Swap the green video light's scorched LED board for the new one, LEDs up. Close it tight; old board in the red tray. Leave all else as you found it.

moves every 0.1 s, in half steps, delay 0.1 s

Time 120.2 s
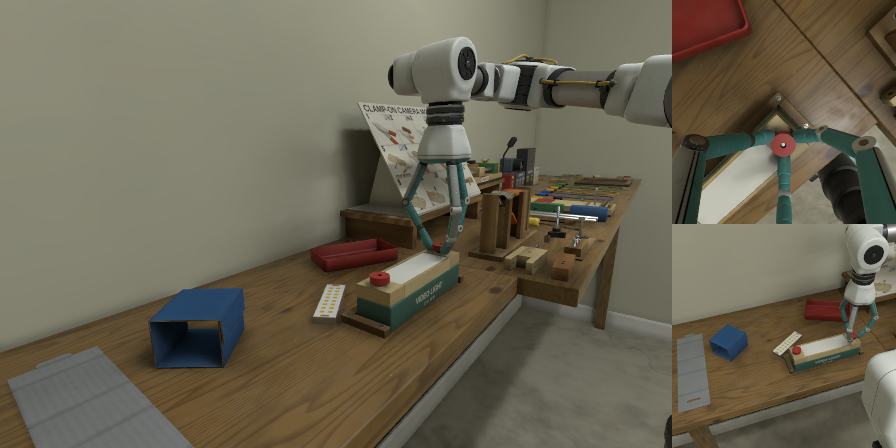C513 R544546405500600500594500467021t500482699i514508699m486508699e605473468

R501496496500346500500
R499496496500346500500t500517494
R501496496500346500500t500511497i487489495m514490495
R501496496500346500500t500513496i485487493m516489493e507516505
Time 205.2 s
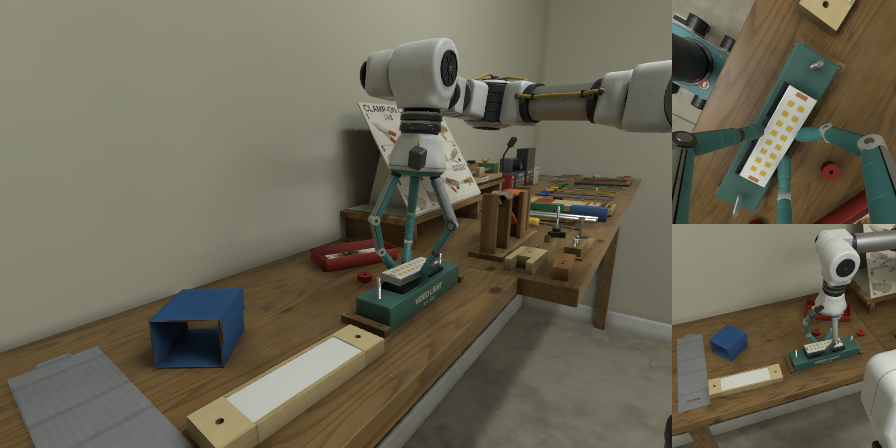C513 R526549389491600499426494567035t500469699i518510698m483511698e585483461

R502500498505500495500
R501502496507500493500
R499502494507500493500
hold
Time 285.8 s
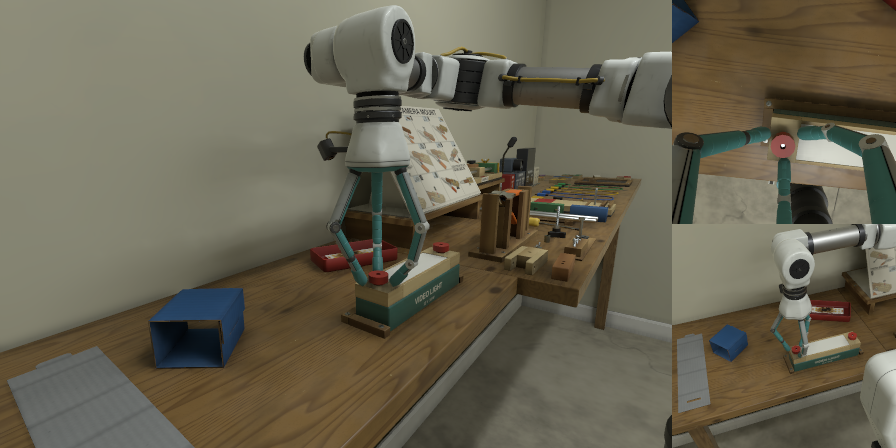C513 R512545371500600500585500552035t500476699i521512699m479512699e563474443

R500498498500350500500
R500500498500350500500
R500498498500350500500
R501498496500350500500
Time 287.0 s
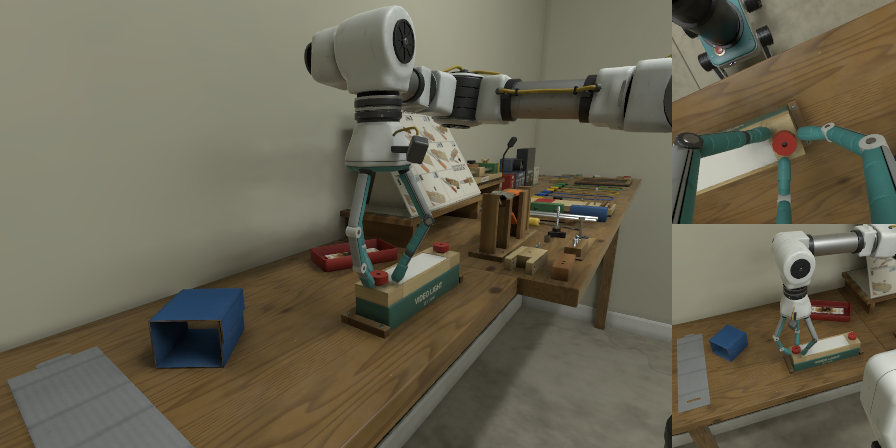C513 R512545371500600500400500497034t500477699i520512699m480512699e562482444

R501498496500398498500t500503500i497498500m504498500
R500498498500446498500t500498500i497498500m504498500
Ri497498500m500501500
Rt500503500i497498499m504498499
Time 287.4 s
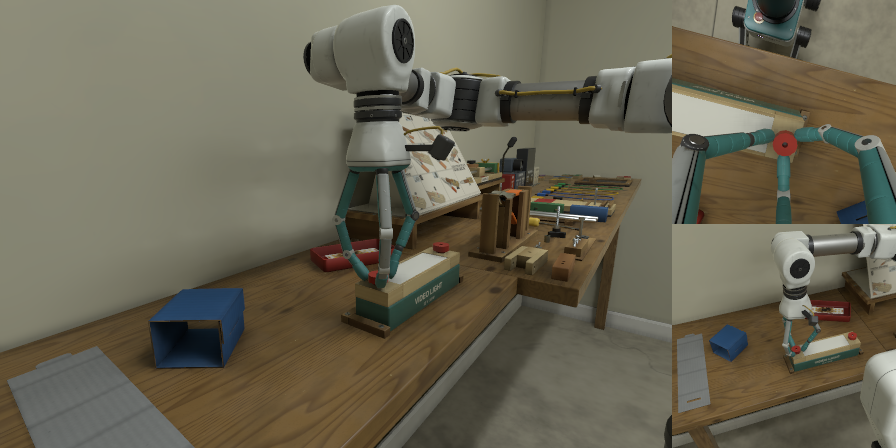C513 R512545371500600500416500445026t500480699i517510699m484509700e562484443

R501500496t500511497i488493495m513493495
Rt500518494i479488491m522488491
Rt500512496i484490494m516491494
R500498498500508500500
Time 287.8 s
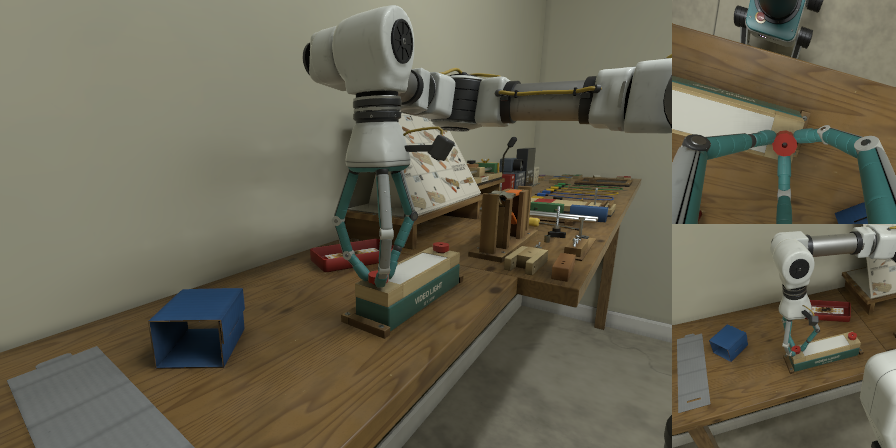C513 R512546371500600500417500445021t500484698i515510698m486509699e562484443

R501498496500548500500m515490494e504490503
R501498496500594500500
R501498496500630500500
R501498496500644502500
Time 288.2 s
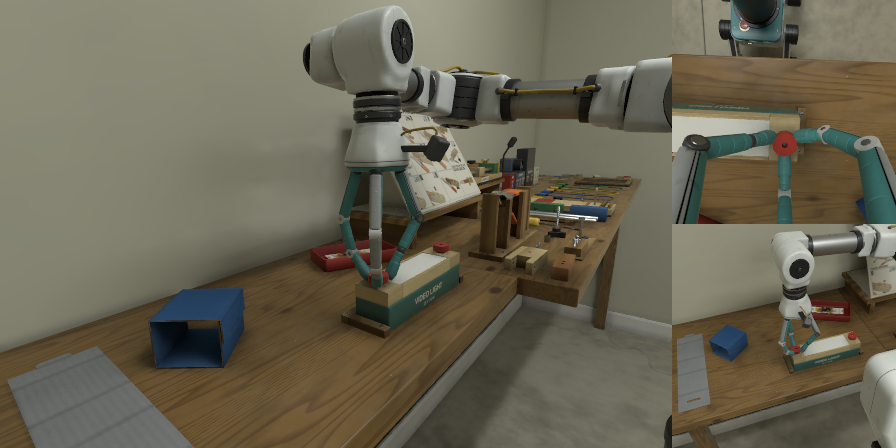C513 R513546371500600500406500465022t500484698i515510698m486509699e562482443

R501498496500650502500
R501498496500650500500t500512496i484490494m516489493
R499498496500650500500
R499498496500650500500
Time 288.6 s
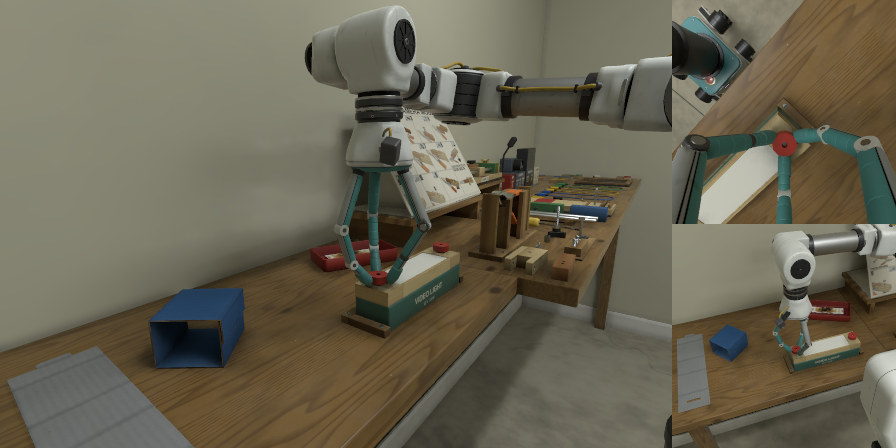C513 R513546371500600500417500556021t500484698i515509698m486509699e563481444

R499498496500652500500i484491494m516489494
R498498498500652500500
R498498498500652500500
R500498498500650500500t500514495i482489493m519488492
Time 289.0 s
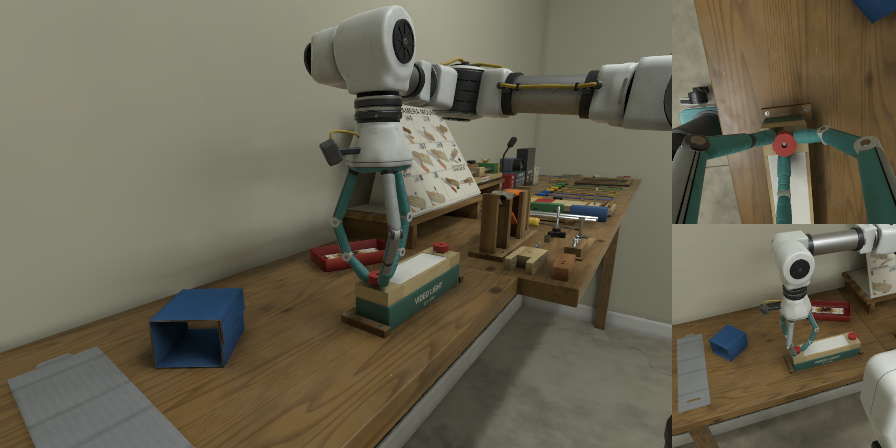C513 R513546370500600500490500600021t500483698i515510698m485508699e563479443

R500498498500650500500t500516495i480488492m521487491e506478501
R500498498500650500500t500517494i479487491m522486490
R500498498500652500500t500511496i486491495m515490494
R500500498500652500500i487491495
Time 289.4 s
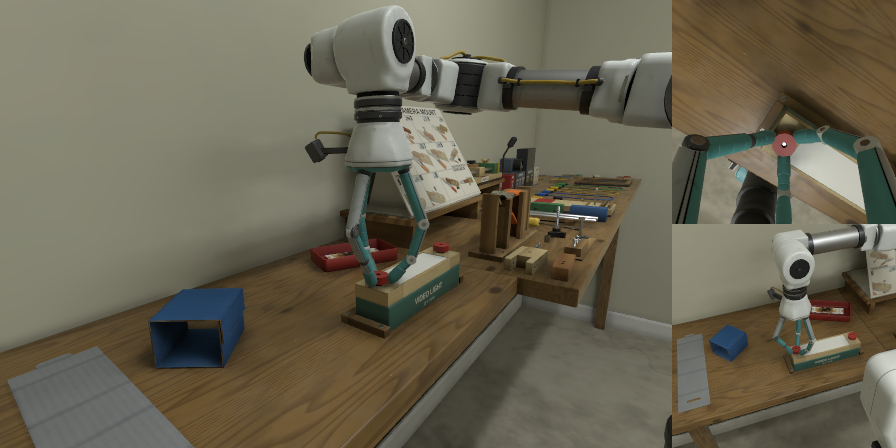C513 R513546370500600500570500572021t500483698i515509698m485508699e563476443

R500498498500652500500
R500498498500650500500t500512497
R500498498500650500500
R500498498500650500500t500514496i484490494m517489493
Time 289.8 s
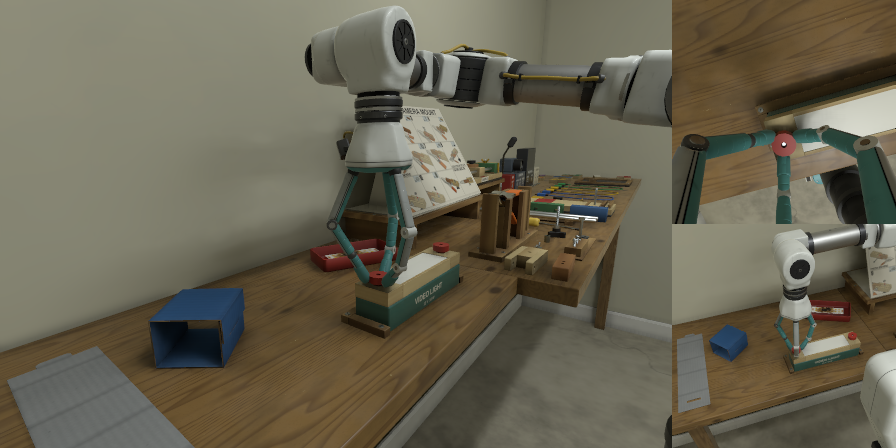C513 R513546370500600500600500503022t500483698i515509698m485508699e564473443

R500498498500650500500t500516495i482489493m520488492
R500498498500652498500t500518494i479487492m522486491
R500500498500652498500
R500500498500652500500t500513496i485490494m517489493e507470497
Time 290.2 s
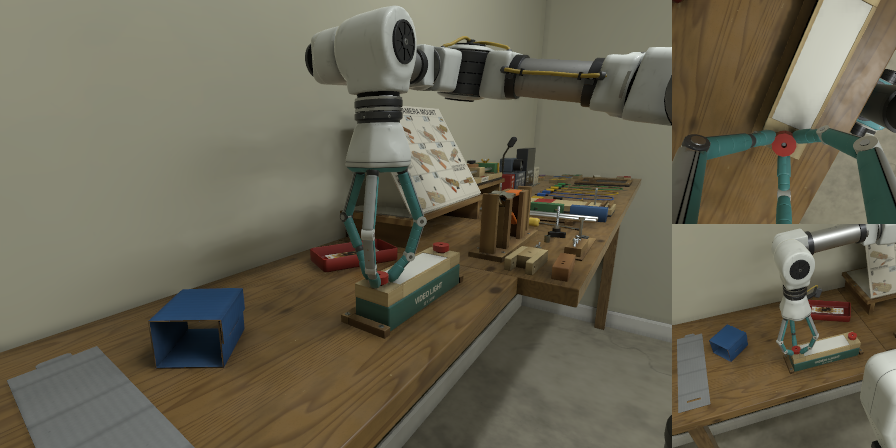C513 R512546370500600500558500418021t500483698i515509698m485508699e564469443

R500498498500650500500t500504499i495497498m506496498
R502498498500642500500t500499500i501500500m499500500
R502498498500602500500t500499500i501501500m499501500
R500500498500548500500t500498500i501501500m499501500
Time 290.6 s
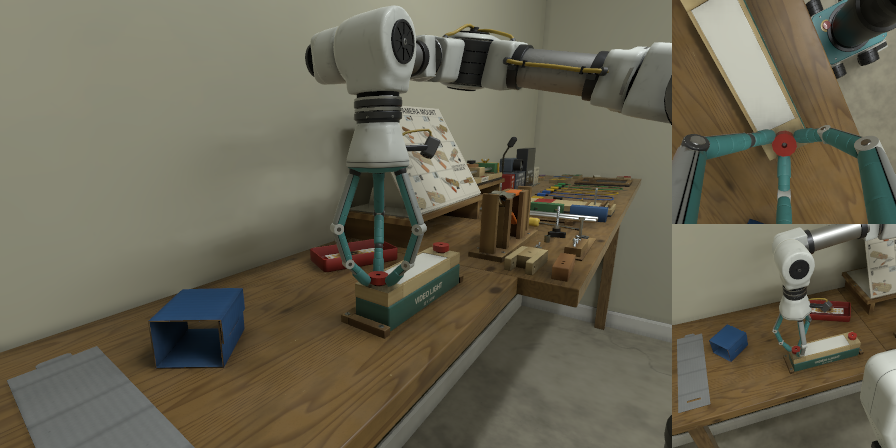C513 R512546371500600500477500403024t500482699i516510699m484510699e565464442

R501500496500474500500t500498500i502501500m498500500
R500500498500414500500t500497500i503502500m498500500
R500498498500376500500i502501500m498500500
R500498498500360500500t500498500m498501500
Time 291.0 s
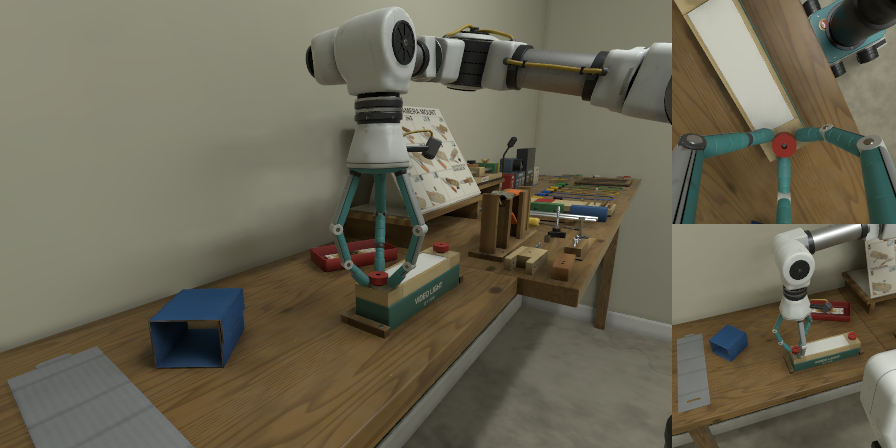C513 R513546371500600500493500400030t500479699i519511699m482511699e565464442

R499498496502356500500t500498500i501500500m498501500
R499498496502356500500i502500500
R501498496502356500500t500498501m499501500
R500498498500356500500i501501501
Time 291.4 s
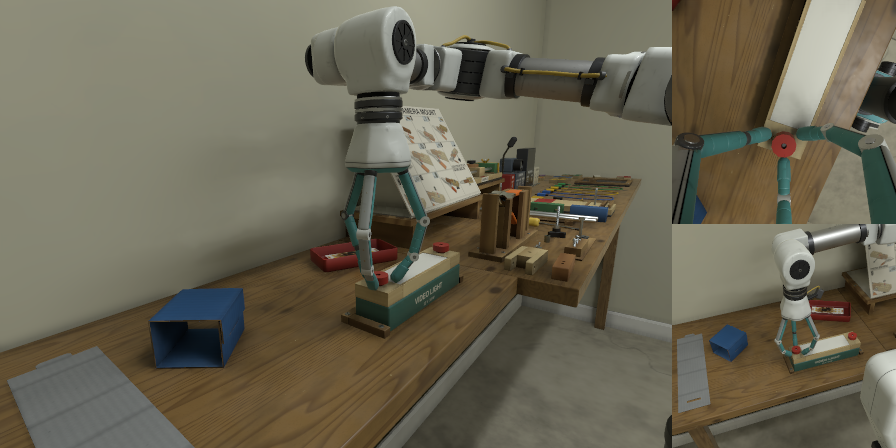C513 R513546371500600500569500427034t500477699i520512699m480512699e564469443

R501498496500356500500
R500500498500356500500
R499498496502354500500
R501500496502354500500
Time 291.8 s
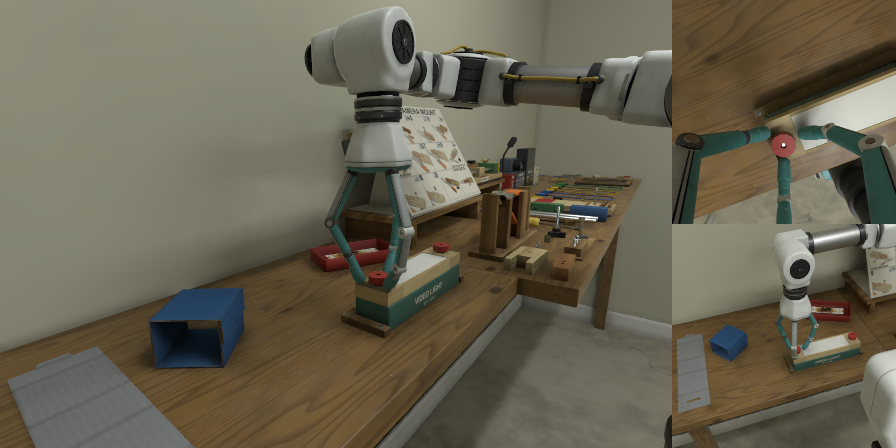C513 R513546371500600500600500502036t500476700i521513700m479512699e564473443

R501498496502354500500
R500498498500356500500
R500498498500356500500
R500498498500356500500
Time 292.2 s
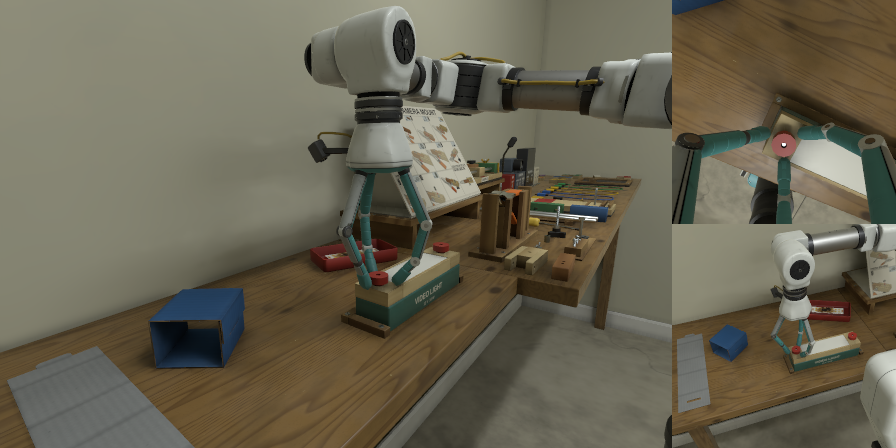C513 R513546370500600500565500576036t500476700i521513700m479512699e563476443

R500498498500356500500e500512502
R501500496500356500500
R500500498502356500500
R498498498500356500500
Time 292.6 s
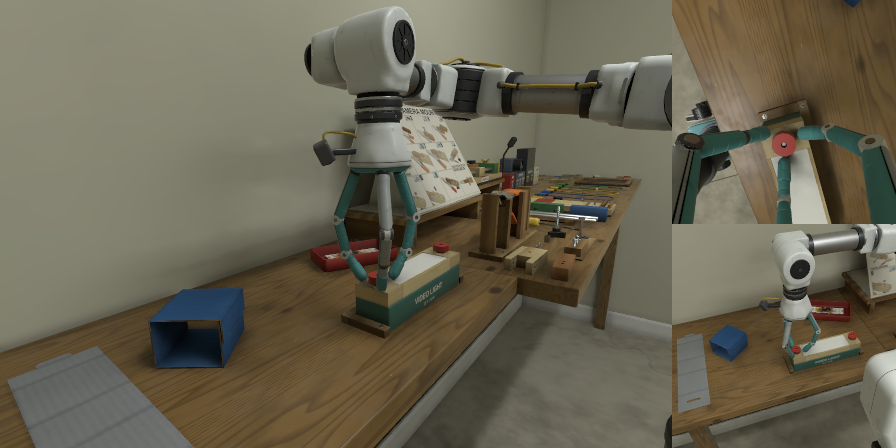C513 R513546370500600500487500599036t500476700i521513700m479512699e563479443

R500498498500356500500
R501498496500356500500t500503500i497498500m502499500
R501498496502354500500t500505500i495497500m504498500
R501498496502362500500t500505500i495497500
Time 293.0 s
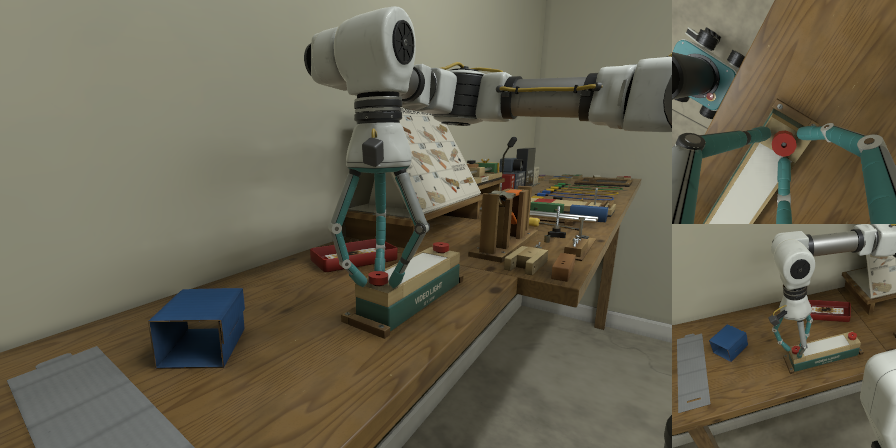C513 R513546371500600500417500556033t500477700i519512700m480512699e563481444

R501498496502402500500t500505500i495497500m504498500
R498500498500448500500t500504500m504497500
Rt500501500i498497499m501499500
Rt500508497i490492496m509495497
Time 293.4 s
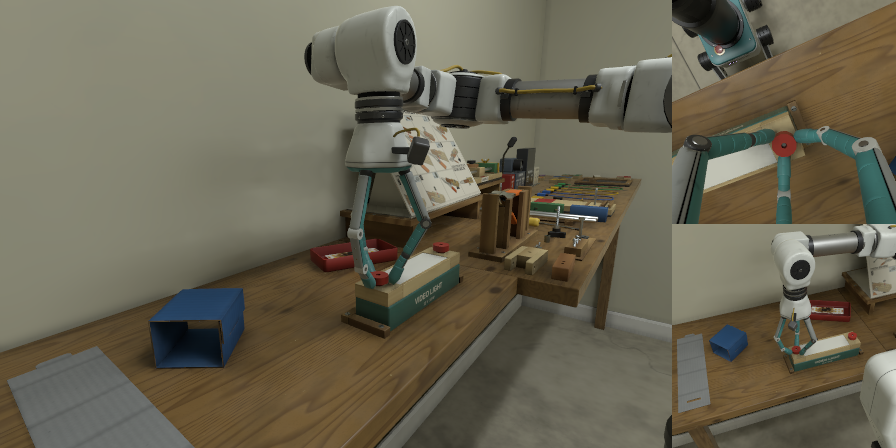C513 R513546370499600500400499507024t500482700i515511700m484509700e562482443

R500498498t500514495i483488493m516491494
Rt500514495i483488493
R500498498500524500500i484488493m515492494
R500498498500570500500
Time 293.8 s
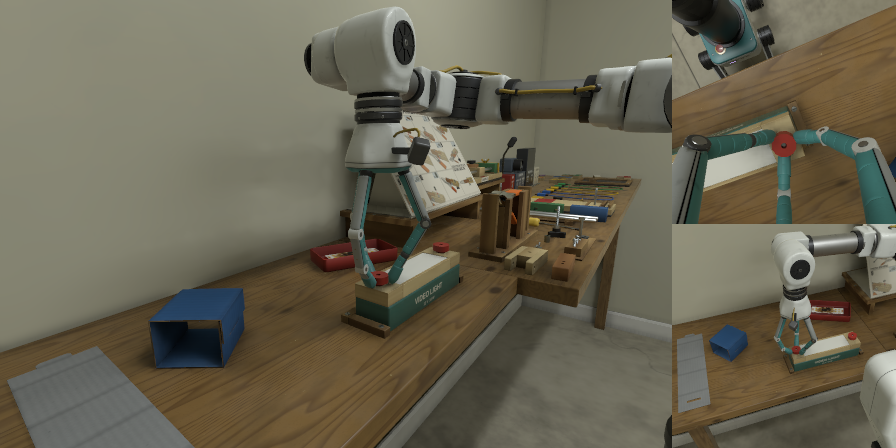C513 R512546370500600500400500506021t500483699i514510700m485509699e562482443

R500498498500612500500m514491494e502488500
R501498496500636500500
R501498496500642500500
R501498496500644500500
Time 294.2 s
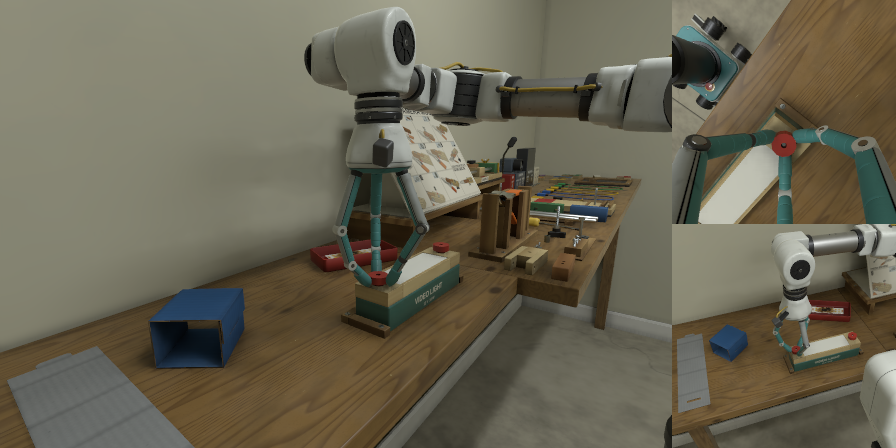C513 R513546371500600500422500563021t500483699i515509699m486509699e562481443

R500498498500646500500
R498498498500646500500m512490495
R498498498500646500500
R500498498500646500500e504482501
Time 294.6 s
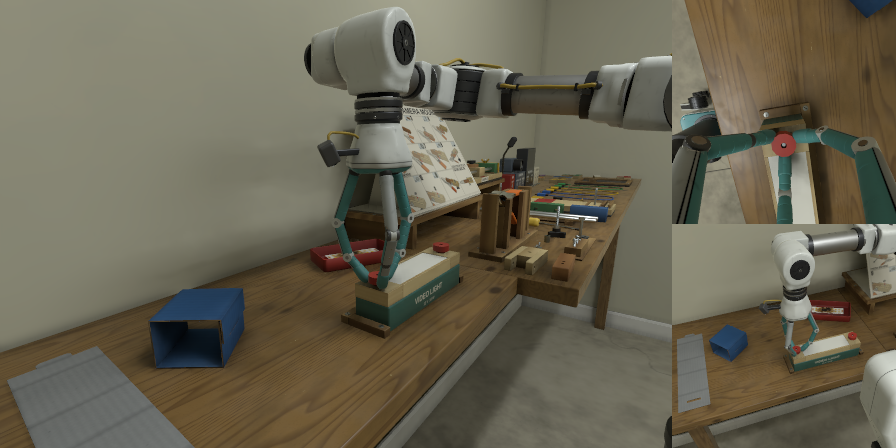C513 R513546371500600500495500600021t500483699i514509699m486509699e563479443

R501498496500646500500
R501496496500646500500
R498496498500646500500
R498498498500646500500
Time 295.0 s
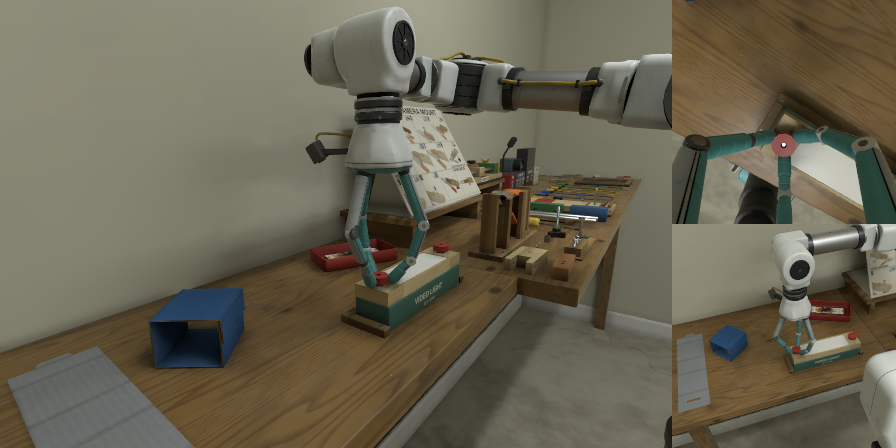C513 R513546370500600500572500570021t500483699i514509699m486509699e563476443

R498498498500646500500
R500496498500646500500t500514495i483489493m514489494
R500496498500646500500t500516495i481487492m517487493
R500496498500646500500t500518494i478485490m519486491
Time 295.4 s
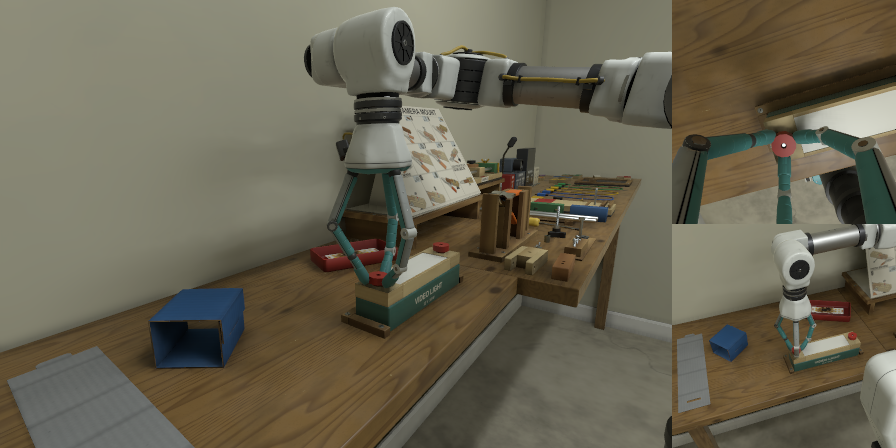C513 R513546370500600500600500493021t500483699i514510699m485509699e563473443

R500496498500646500500i477485490m521485491e505474497
R500496498500646500500t500513496i485489494m513489495
R500496498500640500500i484488493m514488494
R500498498500628500500t500515495i481486492m517487493
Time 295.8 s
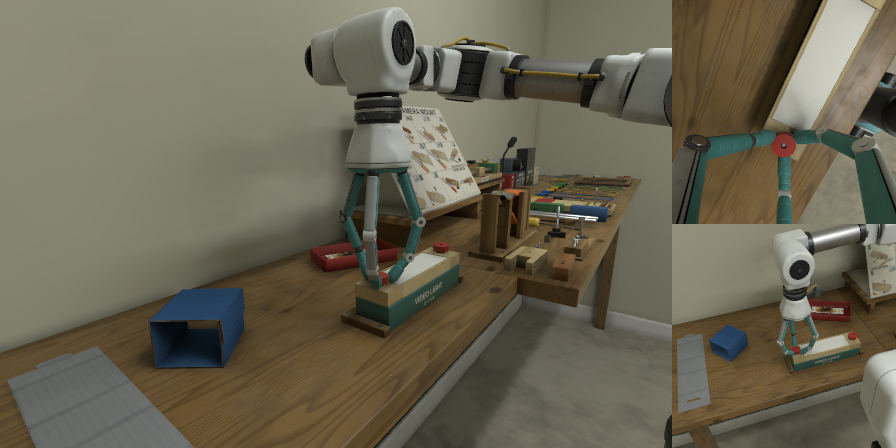C513 R513546370500600500561500420021t500483699i514510699m485509699e564469443

R500496498500618500500t500513496i485489494m513489494
R500496498500612500500t500515495i482487492m516487493
R500496498500590500500t500516494i479487491m518485492
R500496498500556500500t500518493i476486489m519483490
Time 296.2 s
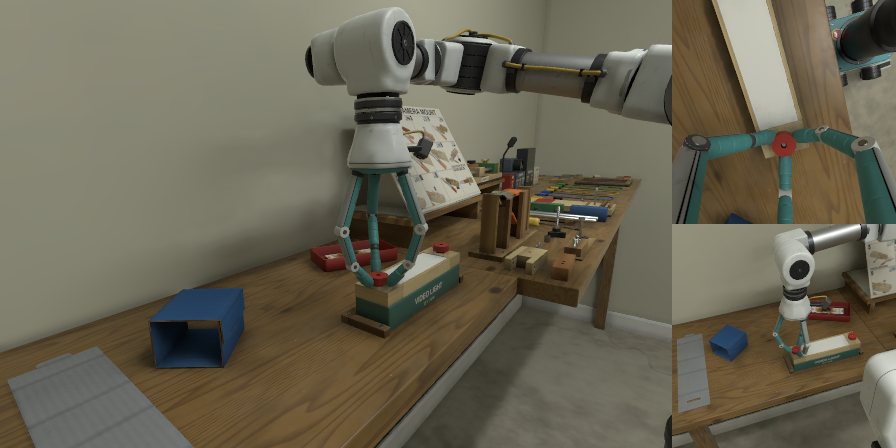C513 R512546370500600500496500400021t500483699i515508699m486510699e565466442

R500496498500520500500t500510497i487493496m509491496
R500496498500492498500t500501500i499501500m499500500
R500496498500480498500t500499500i500502500m498500500
R501498496t500499500i500502499m497500500
